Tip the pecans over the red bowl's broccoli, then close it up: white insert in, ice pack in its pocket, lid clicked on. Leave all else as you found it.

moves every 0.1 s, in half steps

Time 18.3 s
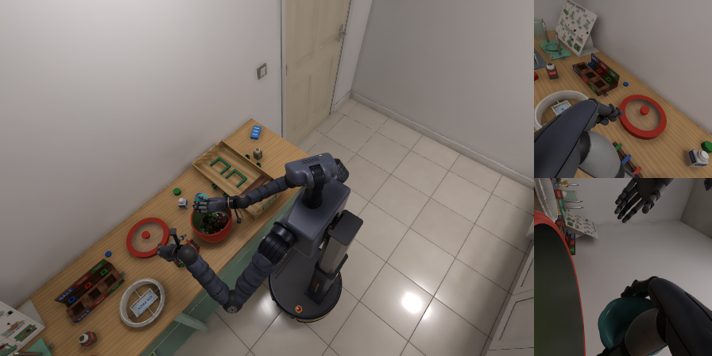C556 R395824424420547537441443443086t522494625i522595625m500595629r481589624l457572611e514829464 L372800367487570570594485532096t515512623i521394624m504394625r487393622l472396602e441824306

R494492513469502481500
R495492514469504481500
R496492512469504481500
R495492511469502481500e483474517
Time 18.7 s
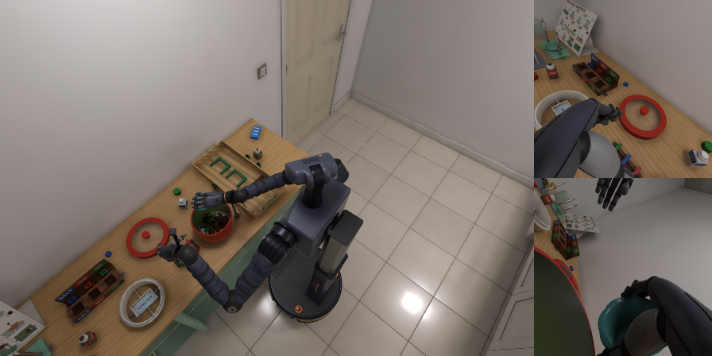C556 R394823426429565525431441458086t522494625i522595625m500595629r481589624l457572611e511825467 L372800367487570570594485532096t515512623i521394624m504394625r487393622l472396602e441824306

R495492511469502481500
R496492512469504481500
R496492512469504481500
R498490513470504484500
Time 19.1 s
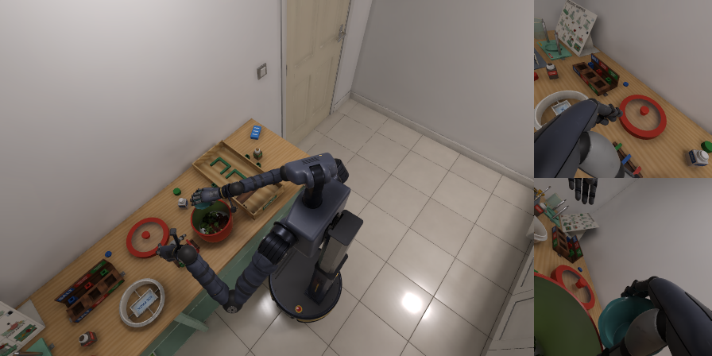C556 R393822428440580509421444474086t522494625i522595625m500595629r481589624l457572611e508820469 L372800367487570570594485532096t515512623i521394624m504394625r487393622l472396602e441824306

R504492518473504486500
R508494523475506490500
R509496521481506492500
R508498516489504495500
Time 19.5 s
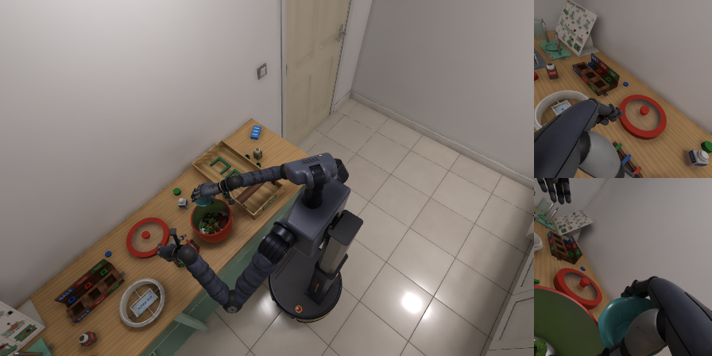C556 R395822432448585496416448487086t522494625i522595625m500595629r481589624l457572611e508819471 L372800367487570570594485532096t515512623i521394624m504394625r487393622l472396602e441824306

R504498508494502498500
hold
hold
hold
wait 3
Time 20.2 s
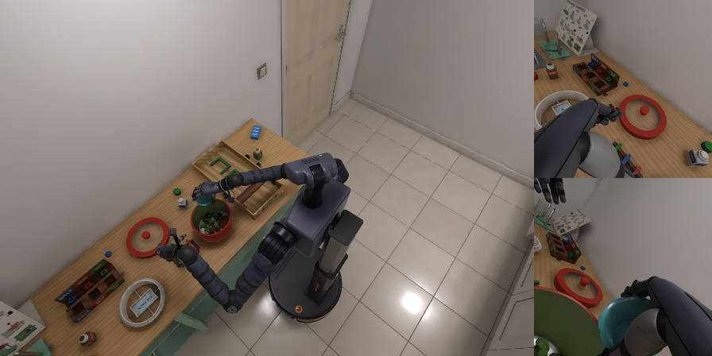C556 R395822432449586494415448489086t522494625i522595625m500595629r481589624l457572611e509820472 L372800367487570570594485532096t515512623i521394624m504394625r487393622l472396602e441824306

hold
hold
hold
R511498513497504500500
R524500529493510500500
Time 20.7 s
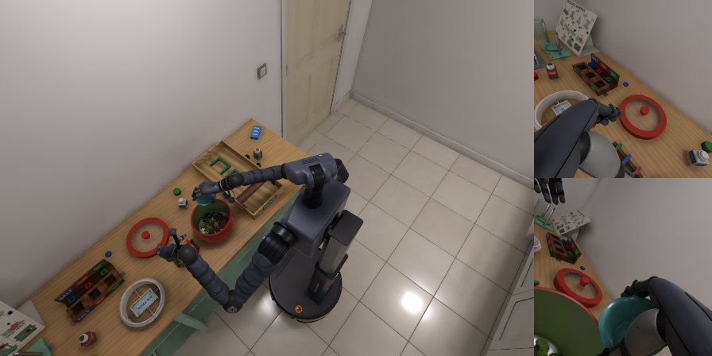C556 R396822433448585494415448491086t522494625i522595625m500595629r481589624l457572611e510820472 L372800367487570570594485532096t515512623i521394624m504394625r487393622l472396602e441824306

R536502550488516499500
R546504567484520501500
R557506579483524503500e566530525
R561506583485526504500e573530522
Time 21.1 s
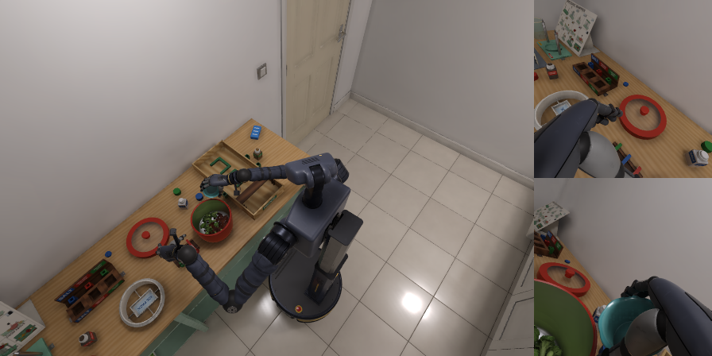C556 R405823447447584492415447509086t522494625i522595625m500595629r481589624l457572611e521826476 L372800367487570570594485532096t515512623i521394624m504394625r487393622l472396602e441824306

R563504584485526504500e572528516
R563506584483528503500e570526513
R561506583483528503500
R560506584485526504500
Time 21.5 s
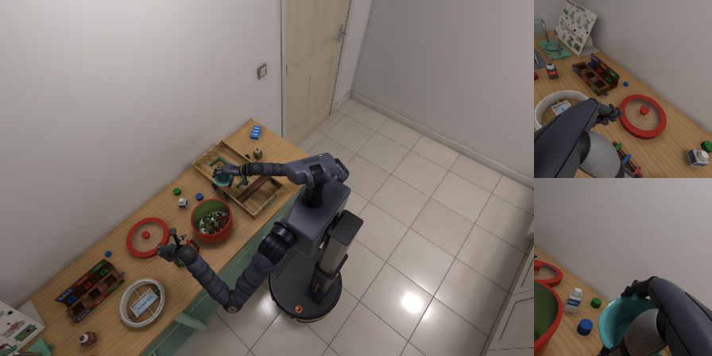C556 R419824466443582493422448533086t522494625i522595625m500595629r481589624l457572611e537832479 L372800367487570570594485532096t515512623i521394624m504394625r487393622l472396602e441824306

R562506586486526502500
R562506586483528503500
R561506583483528503500
R561508583485526504500
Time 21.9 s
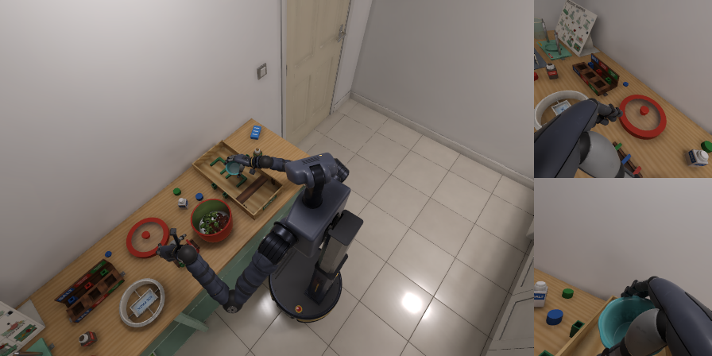C556 R432826485439579495432451555086t522494625i522595625m500595629r481589624l457572611e551835480 L372800368487570570594485532096t515512623i521394624m504394625r487393622l472396602e441824306

R561506583485526504500e555500505
R561506583483528503500e551498504
R560506584484528501500e546498501
R560506584486526502500e543498501
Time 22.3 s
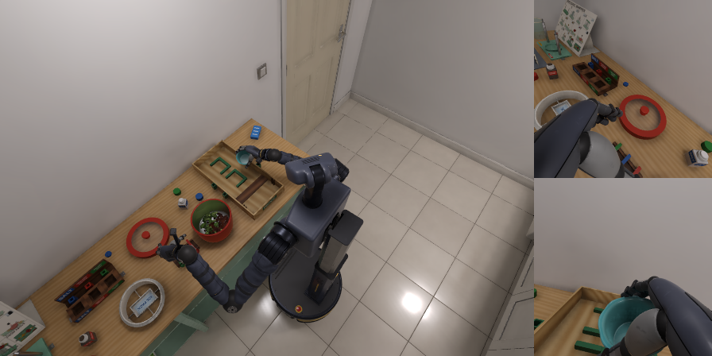C556 R446827504436577498447458573086t522494625i522595625m500595629r481589624l457572611e563835480 L372800368487570570594485532096t515512623i521394624m504394625r487393622l472396602e441824306

R561506583485526504500e540496502
R561506583485528504500e536496501
R560506584485528504500
R560506584483528503500
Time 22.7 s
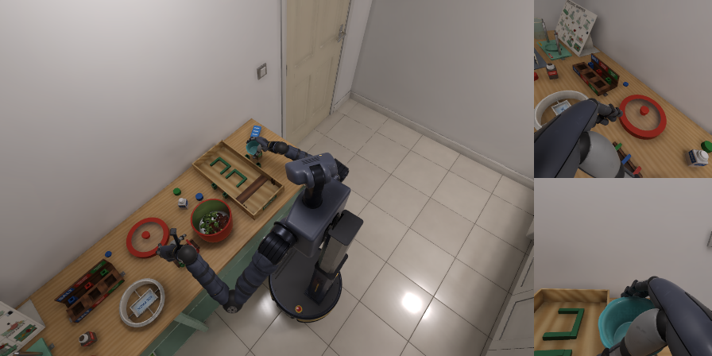C556 R459829523434575502465466587086t522494625i522595625m500595629r481589624l457572611e571834480 L372800367487570570594485532096t515512623i521394624m504394625r487393622l472396602e441824306

R561506583484526501500
R561506583484526501500
R561510583485528504500
R560516582485528504500e514492505
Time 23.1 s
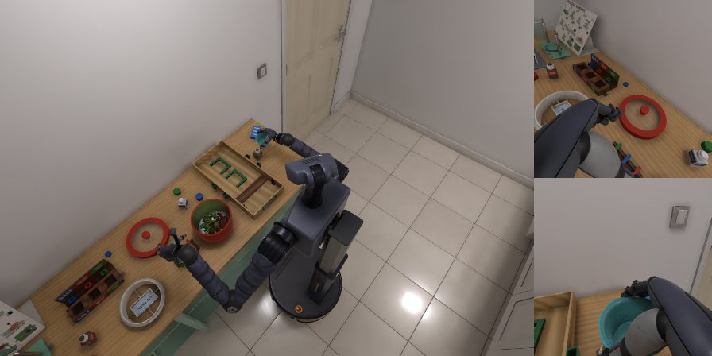C556 R473831541433574506484477596086t522494625i522595625m500595629r481589624l457572611e576833481 L372800368487570570594485532096t515512623i521394624m504394625r487393622l472396602e441824306

R552540571486524502500
R543564557489518502500
R526586533494512501500
R510594514
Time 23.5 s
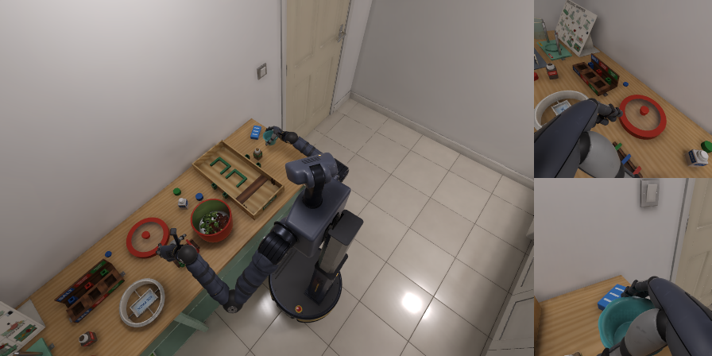C556 R482844554433573509498486599086t522494625i522595625m500595629r481589624l457572611e577834479 L372800368487570570594485532096t515512623i521394624m504394625r487393622l472396602e441824306

R502588501
R500574497
R501554498
R501536498
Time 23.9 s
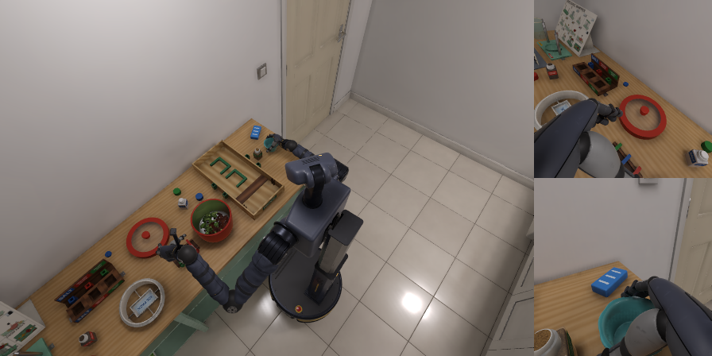C556 R482861555433573510499485599086t522494625i522595625m500595629r481589624l457572611e576838473 L372800367487570570594485532096t515512623i521394624m504394625r487393622l472396602e441824306

R500516500
R501504498498500499500
hold
R500504500
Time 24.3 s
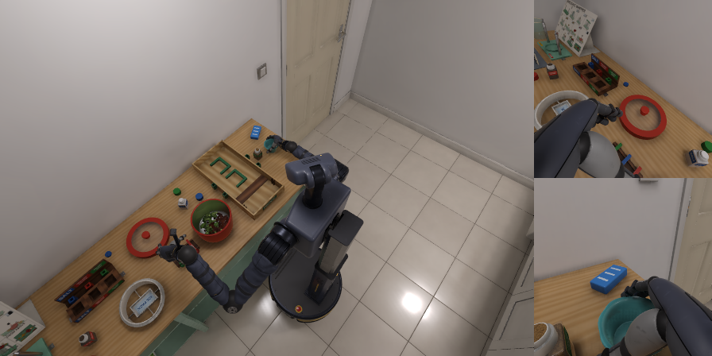C556 R482862555433574510499485599086t522494625i522595625m500595629r481589624l457572611e576838473 L372800367487570570594485532096t515512623i521394624m504394625r487393622l472396602e441824306

R500506500t495526503i499492501m502491501r502490500l505495500 L501500498
Rt497509502i500497501m501497501r501497500l502498500 L498498486497502500500
R500504500t500499500i500501500m500501500r500501500l500501500 L495498469496502499500
R506496499t499498499i500502500m500502499r500502500l500502500 L490498451493504500500
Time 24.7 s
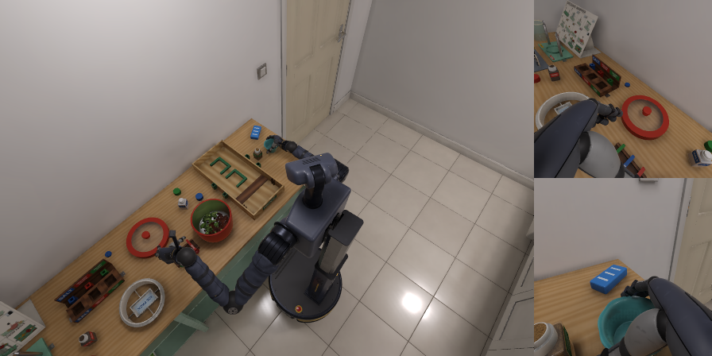C556 R482862555433574510499485599090t523491624i522597625m500597629r481590624l457573610e576838473 L372800364487571569594486532096t515512623i521394624m504394625r487393622l472396602e442824305

R511484498t499497498i500503500m500503498r499503500l500503499 L488496438493506500500
R516472499t499497498i500504500m500504498r499503500l502504499e521488508 L488494430493506500500
R520462497t497489494i499517493m502513493r502520495l508511498e525486510 L488494428492506501500
R523448495t494484492i499519491m503517492r504523492l511518498e531484512 L488496430492506501500
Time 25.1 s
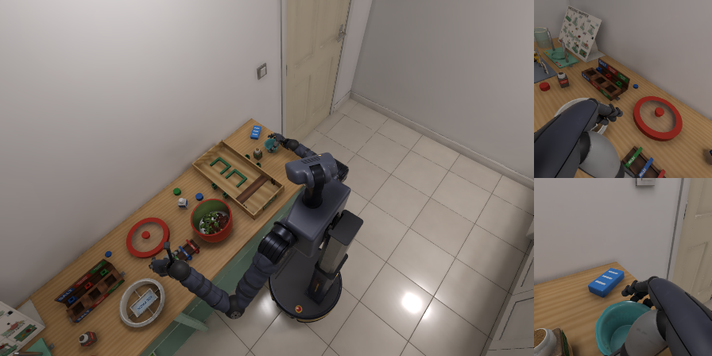C556 R485857554433574510499486599096t522486622i522604624m500603626r480597623l459579609e580836474 L369799349490575565595488528096t515512623i521394624m504394625r487393622l472396602e444821300

R526434494t498488493i499516491m503514492r505518493l511520496 L487496432492504501500
R524416497t495494496m502511494r505510494l505515496 L485496431492504501500
R520406497t497498499m502506497r503507496l504516491 L487496429492506501500
R516402492497500500500l502518488 L488496430492506501500
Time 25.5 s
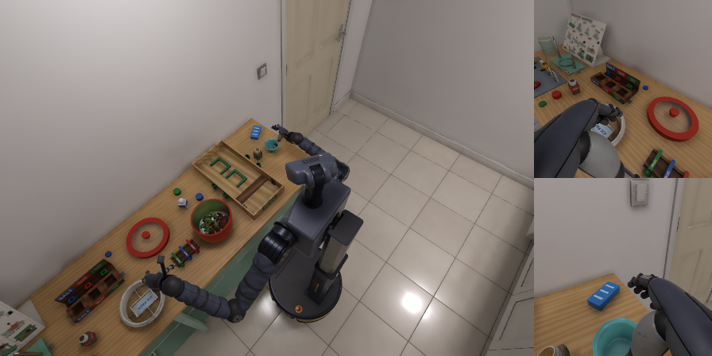C556 R490842554433574510499486599096t517475615i521619616m503618618r486616616l469599605e586832478 L366798335492579561596490525096t515512623i521394624m504394625r487393622l472396602e445819296

R516402487496498499500r501503498l503513490 L488496430492506501500
R515410486e517462534 L488496430492506501500
R514424488498498499500l501505496 L487496435493504500500
R511446491 L490496449494502501500
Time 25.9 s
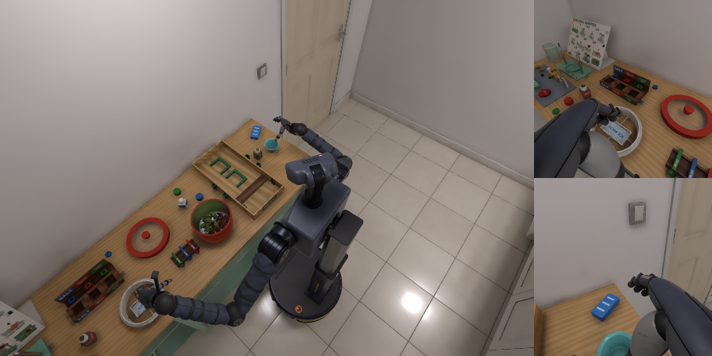C556 R494820550433574508498488599096t515474615i521620615m504620617r488620613l472615594e589824485 L363798318494582557597492521096t515512623i521394624m504394625r487393622l472396602e445815293

R508464496498498499500t500500499 L493498465494502501500
R501482498 L496500482
R500496500
hold
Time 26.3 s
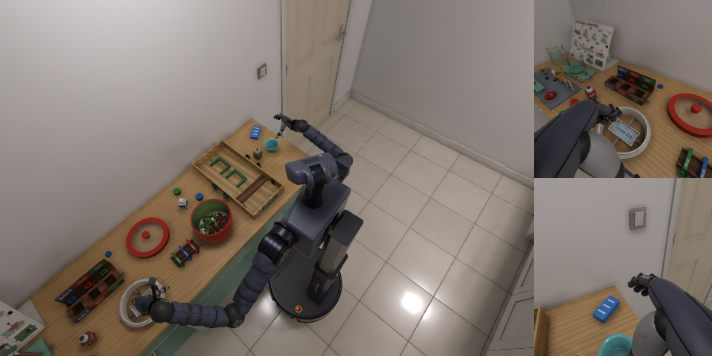C556 R495815549434575507497488599096t515474615i521620615m504620617r488620613l472617592e590822487 L362798313495584555598493520096t515512623i521394624m504394625r487393622l472396602e445813291

hold
hold
B500500496
B499500489
B499500480
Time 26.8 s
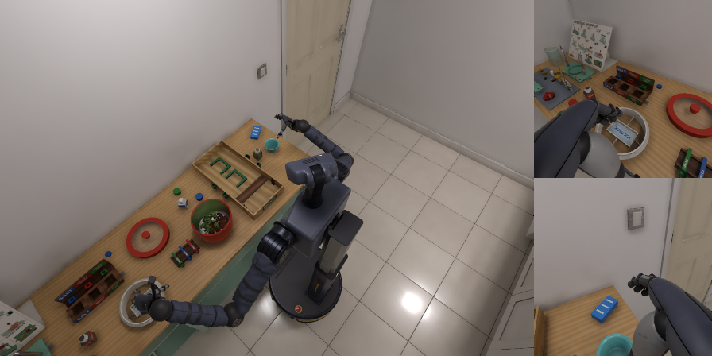C556 R497815550434575508498488599096t515474615i521620615m504620617r488620613l472617592e591822486 L361798315495584555598493519096t515512623i521394624m504394625r487393622l472396602e444814293

B498500473
R503500502 L502498504 B498500466
B497500459
B497500452
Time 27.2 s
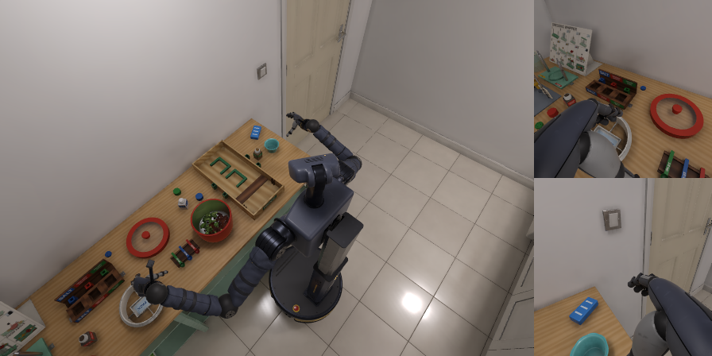C556 R516815553435575514508488599096t515474615i521620615m504620617r488620613l472617592e603822480 L357798333501584555599493509096t515512623i521394624m504394625r487393622l472396602e436814302

R503500500 L499500502500502500500 B497500446
B496500441
B496500436
R503500500 L502498501 B496500431
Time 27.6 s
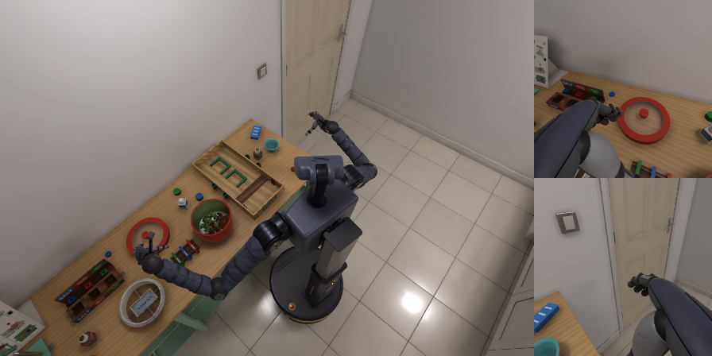C556 R549815553438575526526489596096t515474615i521620615m504620617r488620613l472617592e621822465 L353798365511584554599493490096t515512623i521394624m504394625r487393622l472396602e425813320

B495500426
R502500501500502500500 B495500423
B495500421
B495500420
